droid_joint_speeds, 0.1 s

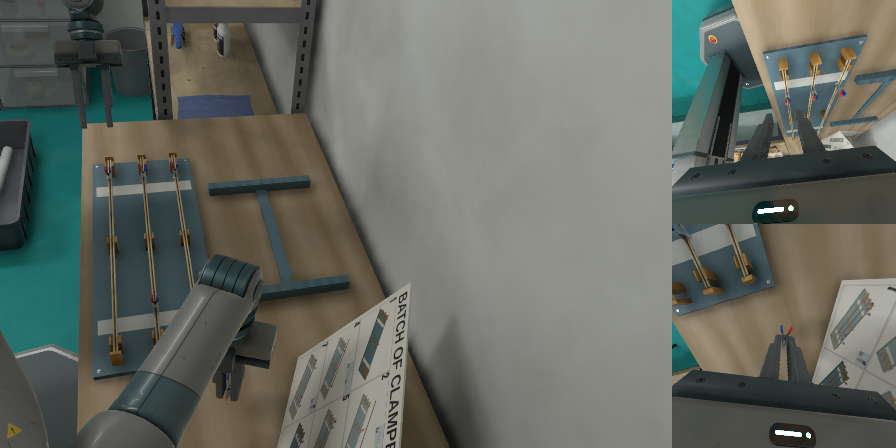R joints 23 61 -50 120 55 -85 -8, 418 -365 67, 0 0 -100, 85 -53 0, 12. L joints 69 81 -111 126 -73 39 103, 326 285 153, -9 -64 -76, 99 -14 0, 40. Torso joints 863. Base. Camera 271 -829 917, 38 62 -69, 90 -41 14

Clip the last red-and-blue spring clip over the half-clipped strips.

[0.20, -0.12, -0.20, -0.17, -0.01, 0.02, -1.04, 0.99, 0.00, 0.00, 0.00, 0.00, 0.00, 0.00, 0.00, 0.69, 0.000, 0.000, 0.000, 0.00]
